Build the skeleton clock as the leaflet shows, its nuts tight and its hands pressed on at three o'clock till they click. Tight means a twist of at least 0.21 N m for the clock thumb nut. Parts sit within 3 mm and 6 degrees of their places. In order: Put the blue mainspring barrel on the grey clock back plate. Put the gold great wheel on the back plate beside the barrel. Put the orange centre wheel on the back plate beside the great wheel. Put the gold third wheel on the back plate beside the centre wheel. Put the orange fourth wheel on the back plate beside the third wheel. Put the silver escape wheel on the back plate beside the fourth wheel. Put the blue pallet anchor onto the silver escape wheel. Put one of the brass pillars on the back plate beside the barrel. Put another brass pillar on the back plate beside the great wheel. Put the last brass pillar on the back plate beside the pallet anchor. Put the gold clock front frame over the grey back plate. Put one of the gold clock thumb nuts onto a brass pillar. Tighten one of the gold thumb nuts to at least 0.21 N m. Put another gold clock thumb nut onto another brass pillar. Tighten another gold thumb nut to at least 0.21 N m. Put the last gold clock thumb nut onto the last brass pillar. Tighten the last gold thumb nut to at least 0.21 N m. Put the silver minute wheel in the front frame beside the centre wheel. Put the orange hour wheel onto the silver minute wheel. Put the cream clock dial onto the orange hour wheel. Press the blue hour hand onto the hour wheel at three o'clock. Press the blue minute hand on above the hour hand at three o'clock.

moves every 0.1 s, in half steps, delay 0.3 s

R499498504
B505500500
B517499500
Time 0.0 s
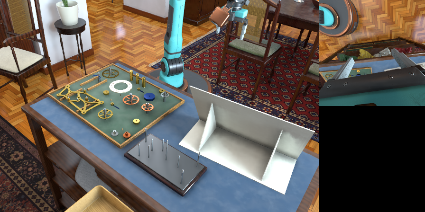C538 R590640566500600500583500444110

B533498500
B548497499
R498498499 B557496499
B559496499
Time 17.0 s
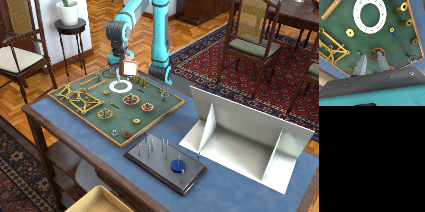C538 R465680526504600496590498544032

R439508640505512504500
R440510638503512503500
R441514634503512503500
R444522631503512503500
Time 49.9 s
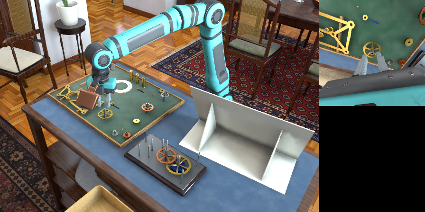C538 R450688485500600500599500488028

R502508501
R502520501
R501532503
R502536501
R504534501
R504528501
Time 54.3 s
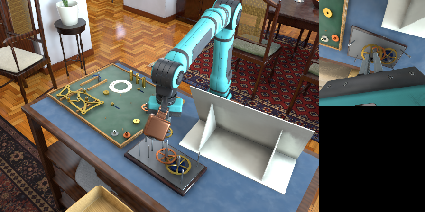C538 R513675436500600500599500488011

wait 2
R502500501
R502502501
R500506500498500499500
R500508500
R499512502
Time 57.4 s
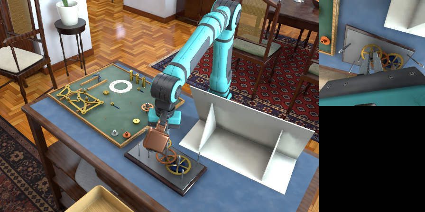C538 R512689436500600499599500488011

R502510501
R501508503
hold
R501502503
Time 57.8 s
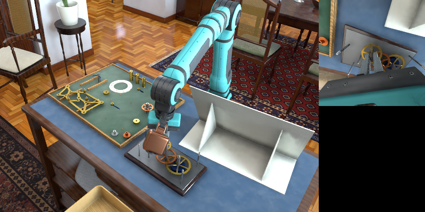C538 R512692436500600499599500488011

hold
hold
R499500502500500500514
R499500502500500500508
hold
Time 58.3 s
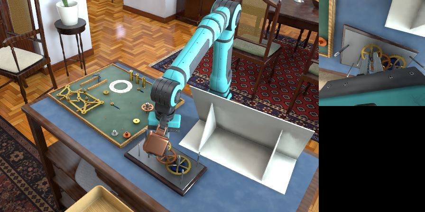C538 R512693436500600499599500488011

hold
R501488503
R501470503503500499500
R500446506
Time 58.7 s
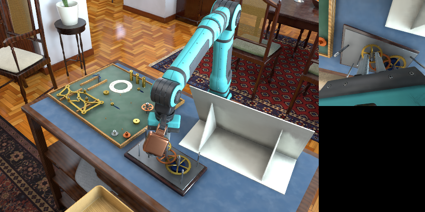C538 R512693436500600499599500488019

R497424514
R491418537500500500505
R481428572
R472450607500500500503
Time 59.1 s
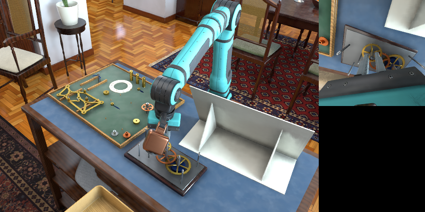C538 R512690436500600500599500488019

R463474631
R461494643
R460504647
R460510647500500500503
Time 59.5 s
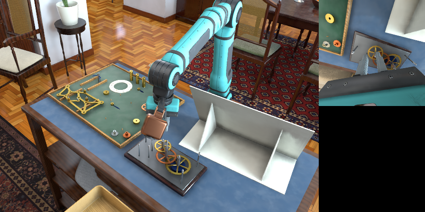C538 R510679445500600500599500488023

R461512645
R461516643
R463522640
R468530625
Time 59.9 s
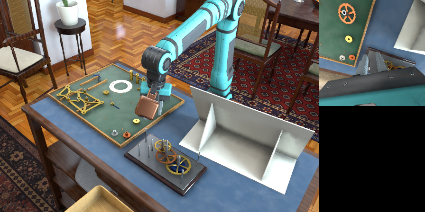C538 R504679467501600500599499488026

R475536599
R485536567501500503505
R491524537
R496510516501500503497
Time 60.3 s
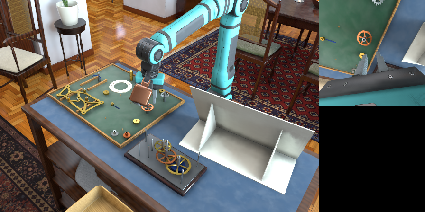C538 R498682488501600499599499488026

R500502506
hold
hold
hold
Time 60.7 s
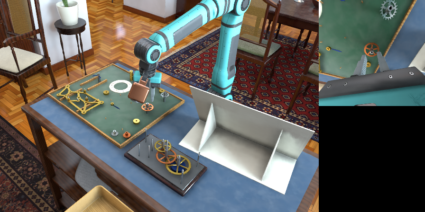C538 R495687497500600500599500488029

hold
R504510501
R504522501
R504534501
R502538501
R502536501
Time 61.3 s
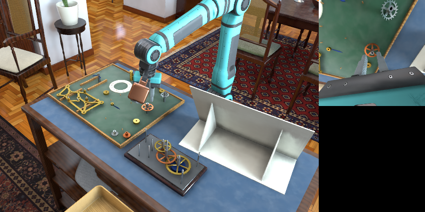C538 R496688497500600500599500488028

R502530501
R502518501
hold
hold
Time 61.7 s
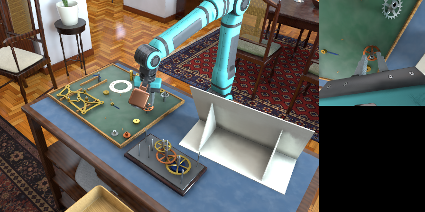C538 R496694497500600500599500488028

R502500501500500500472
hold
R502498501
hold
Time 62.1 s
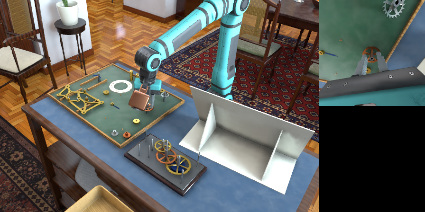C538 R496696497500600500599500488018

R502496501
R502478501
R502456501
R503426492
R504406478
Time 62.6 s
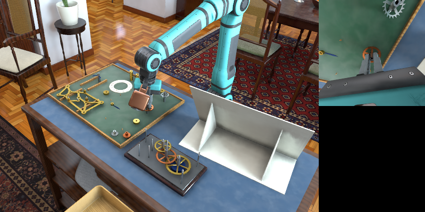C538 R496696497500600500599500488011

R507404445
R510416412
R514436384
R516454368
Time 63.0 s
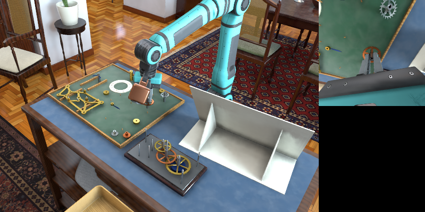C538 R496685495500600500599500488011

R518468360
R518474356498500499500
R519478354
R518482356
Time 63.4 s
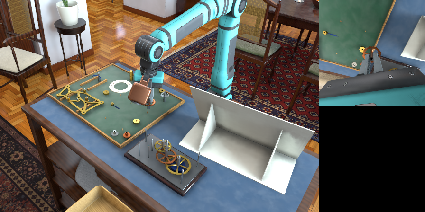C538 R498675475500600501599500488011

R518488360
R516496368
R514508390
R510520419
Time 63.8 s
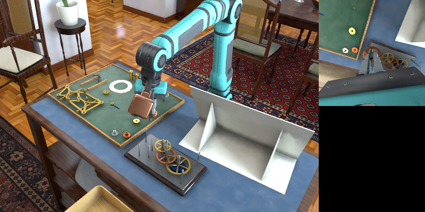C538 R500672452500600500599500488011

R508518454
hold
R502502494
hold
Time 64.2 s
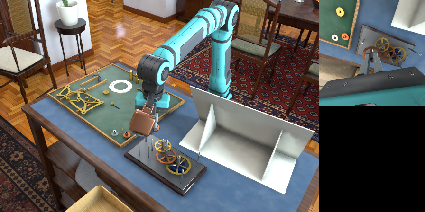C538 R502674437500600500599500488011

hold
hold
hold
R499500502
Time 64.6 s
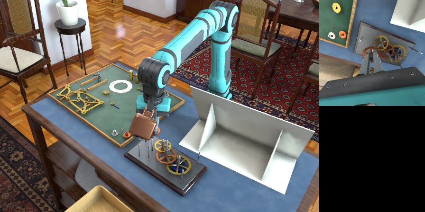C538 R502675436500600500599500488011

R499502502
R499508502
R499510502
R501512503
R501512503
R501512503
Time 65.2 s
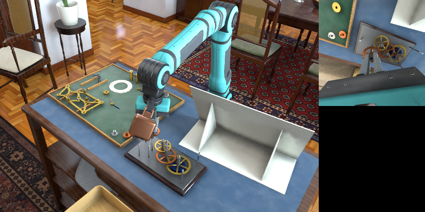C538 R502676436500600500599500488011

R501512503
R499514502
R499514502
R499514502
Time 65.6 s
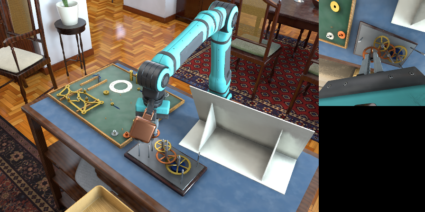C538 R502678436500600500599500488011

R501514503
R501514503
R501514503
R500512500
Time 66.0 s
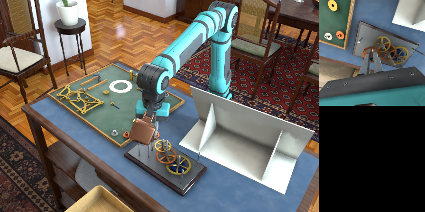C538 R502681436500600500599500488011

R500512500
R500512500
R501512503
R501514503
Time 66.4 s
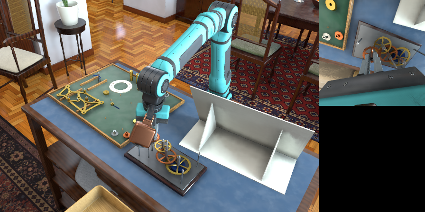C538 R502683436500600500599500488011

R501514503
R499514502
R499512502
R499512502
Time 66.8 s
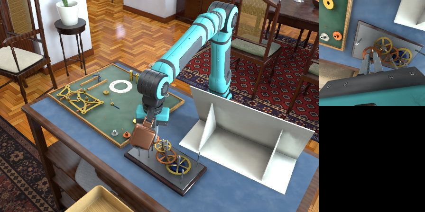C538 R502686436500600500599500488011

R499512502
R499514502
R499514502
R501514503
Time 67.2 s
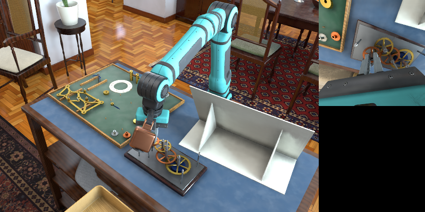C538 R502688436500600500599500488011

R501514503
R501512503
R499508502
R500504500
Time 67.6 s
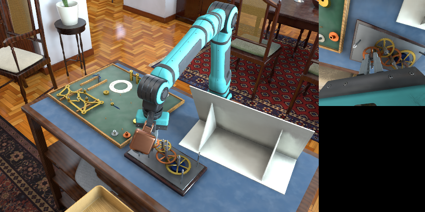C538 R502691436500600500599500488011

R500502500
hold
R499500502
hold
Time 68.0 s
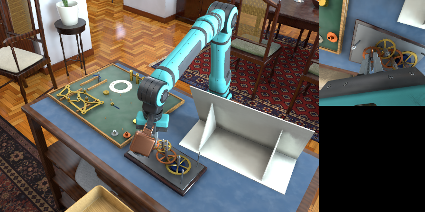C538 R502693436500600500599500488011

hold
R499500502500500500514
R499500502500500500508
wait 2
R501488503
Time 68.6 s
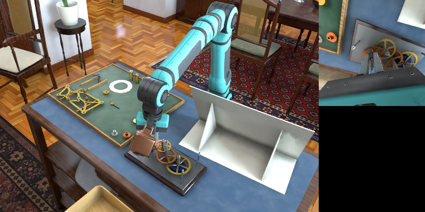C538 R502693436500600500599500488023

R501470503
R502448507499502502500
R504428518
R508426543499500502505
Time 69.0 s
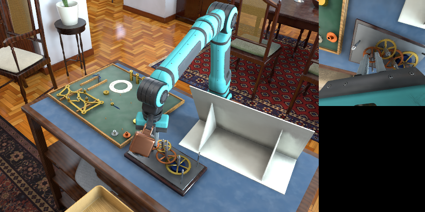C538 R502693436500600500599500488019

R513436577500500500500
R518456609
R523474631
R523490642
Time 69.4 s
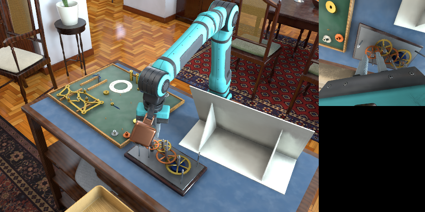C538 R502683439500600500599500488024

R522500646500500500500
R524504647
R523504649
R525504649500500500505
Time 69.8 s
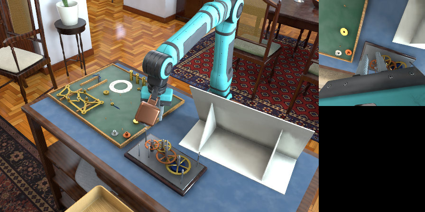C538 R506679459500600499599500487024

R523504649
R524506647
R524508645
R523512642
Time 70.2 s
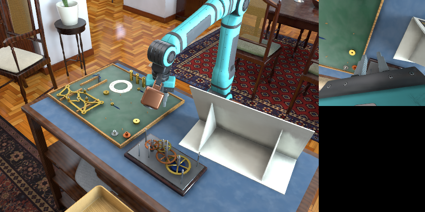C538 R509680482500600499599500488029

R523516638
R520524622502500501503
R516532597
R510532565502500501497
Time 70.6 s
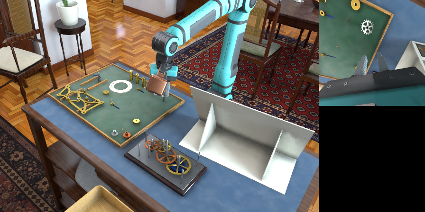C538 R513682507500600499599500488029

R506522536
hold
hold
hold
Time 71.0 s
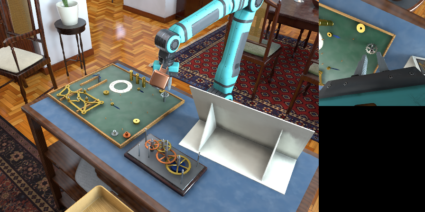C538 R515686519500600499599500488028

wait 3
R502514501
R503530499
R503542499
R503540499
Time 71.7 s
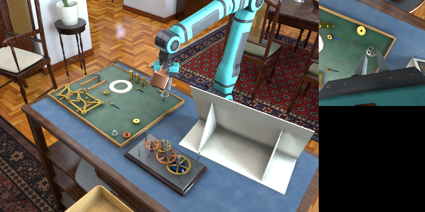C538 R515687520500600500599500488028

R502528501
hold
hold
R502500501500500500472
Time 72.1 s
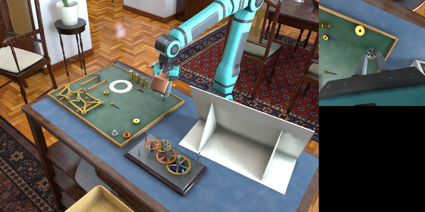C538 R515693520500600500599500488028

hold
hold
hold
R501496503
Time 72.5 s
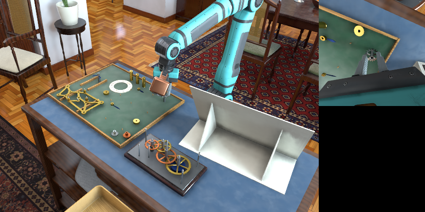C538 R515695520500600500599500488011

R501480503
R500458500
R499430491
R497410480
R492408450
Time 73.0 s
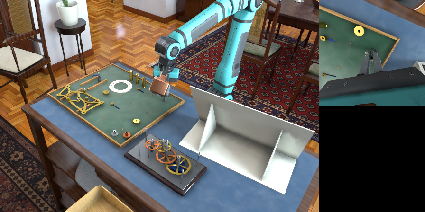C538 R515694520500600500599500488011

R489418419
R482440390
R480460372
R477474364
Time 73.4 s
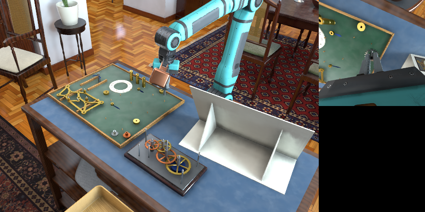C538 R514681516500600500599500487011

R478482360
R477484358
R477484358
R477484358
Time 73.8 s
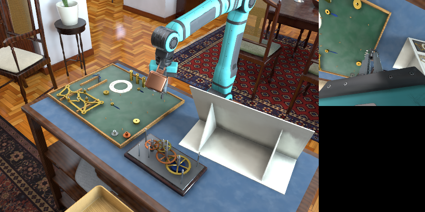C538 R511674496500600500599500487011

R477486358
R477486358
R477486358
R479486358
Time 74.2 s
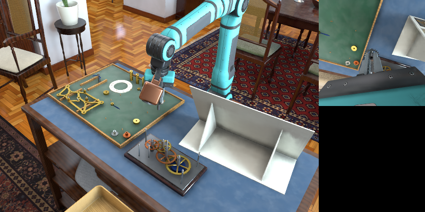C538 R506672471500600500599500487011

R478490360
R479496365
R480504374
R484514397
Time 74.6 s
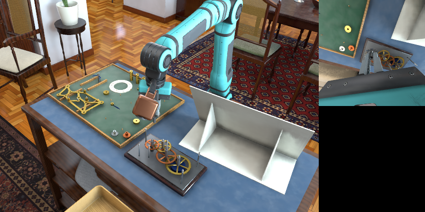C538 R503670451500600500599500487011

R487522423
R492520457
R497510480
hold
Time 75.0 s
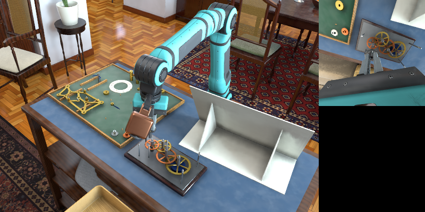C538 R500672432500600500599500487011

hold
hold
hold
R499500502
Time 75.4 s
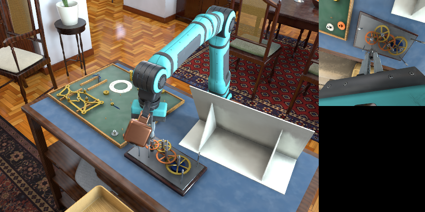C538 R499674428500600500599500488011

R499502502
R499506502501500498500
R501510503
R501512503
R501512503
R501512503
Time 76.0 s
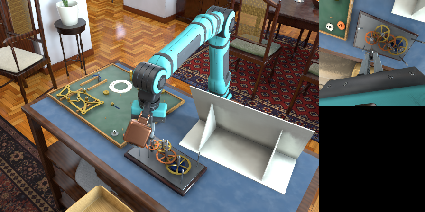C538 R499674428500600500599500488011

R501512503
R501514503
R501514503
R500514500
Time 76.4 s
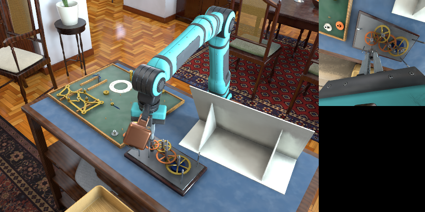C538 R499677428501600500599499488011

R500514500
R500512500
R501512503
R501512503
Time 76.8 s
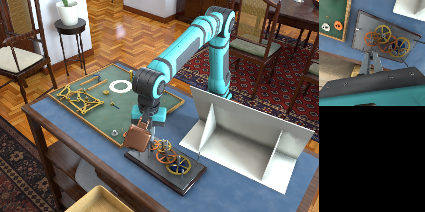C538 R499679428501600500599499488011

R501514503
R501514503
R501514503
R501512503
